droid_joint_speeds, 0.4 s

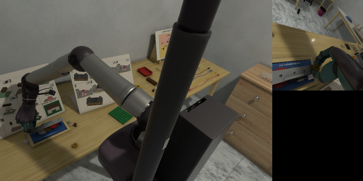R joints -13 77 18 51 15 72 -128, 543 285 835, 1 1 -100, -78 63 0, 17, tips 14 31 124, 23 62 124, 6 63 125, -10 43 56, -22 42 51. Torso joints 755. Base. Camera -186 386 1621, 53 -59 -61, -65 -74 14

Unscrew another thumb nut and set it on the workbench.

[-0.34, 0.30, -0.07, -0.67, -0.58, 0.75, -1.05, 0.98, 0.000, 0.000, 0.000, 0.000, 0.000, 0.000, 0.000, 0.000, 0.000, 0.000, 0.000, 0.000, 0.000, 0.000, 0.000, 0.000, 0.000, 0.000, 0.000]
